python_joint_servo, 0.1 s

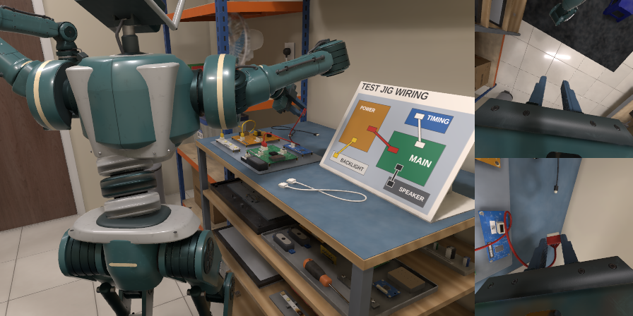R joints 115 61 -124 111 -131 92 -4, 503 -438 144, 39 -67 -63, 66 -27 70, 27. L joints 5 131 8 123 132 -79 75, 315 326 242, -1 0 -100, -71 70 1, 30. Torso joints 335. Base. Camera -809 -331 424, 94 10 -33, 9 -99 -4
right.servo_j([2.015, 1.060, -2.170, 1.940, -2.291, 1.608, -0.078])
right.gripper.move(0.027)
left.servo_j([0.085, 2.294, 0.137, 2.148, 2.305, -1.373, 1.306])
left.gripper.move(0.030)
torso.move(0.335)
base.move(0.000, 0.000, 0.000)

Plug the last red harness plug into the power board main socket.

right.servo_j([2.017, 0.985, -2.195, 1.980, -2.251, 1.596, -0.267])
right.gripper.move(0.000)
left.servo_j([0.085, 2.294, 0.136, 2.149, 2.304, -1.371, 1.306])
